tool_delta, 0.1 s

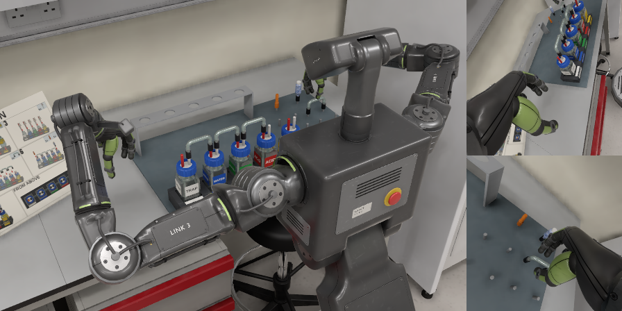R 259 929 1581, 1 100 -1, -49 1 87, 28, tips 15 25 124, 24 68 125, 6 69 125, -10 40 66, -21 40 59. L -273 755 978, -1 100 -1, -31 -1 -95, 60, tips 15 -9 124, 24 -85 125, 6 -85 126, -10 -40 66, -22 -40 59. Base. Camera 1038, -1 60 80, 100 2 0

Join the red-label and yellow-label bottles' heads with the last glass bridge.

R474514511499500500500t500500500i500500500m500500500r500500500l500500500 L500500500t501500500i500500500m500499500r500500499l500500499
